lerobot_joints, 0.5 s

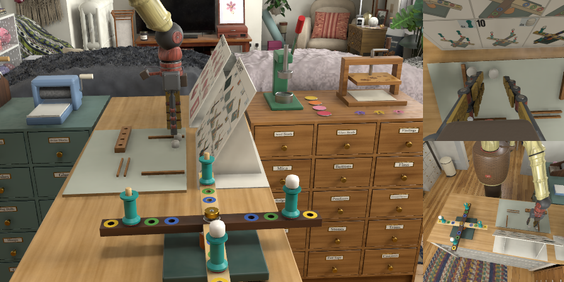R joints -38 59 27 57 0 36 37, 587 439 81, 1 0 -100, 2 -100 0, 42. Torso joints 429. Base. Camera 658 -956 574, 3 93 -37, 100 -4 -1
{"j1.pos": -38.2, "j2.pos": 59.0, "j3.pos": 27.3, "j4.pos": 56.6, "j5.pos": -0.3, "j6.pos": 36.4, "j7.pos": 37.4, "grip.pos": 32, "t1.pos": 428.7, "forward.pos": 0.0, "left.pos": 0.0, "turn_left.pos": 0.0}

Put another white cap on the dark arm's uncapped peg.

{"j1.pos": -38.1, "j2.pos": 59.2, "j3.pos": 27.2, "j4.pos": 56.4, "j5.pos": -0.2, "j6.pos": 36.5, "j7.pos": 37.2, "grip.pos": 32, "t1.pos": 428.7, "forward.pos": 0.0, "left.pos": 0.1, "turn_left.pos": 0.0}
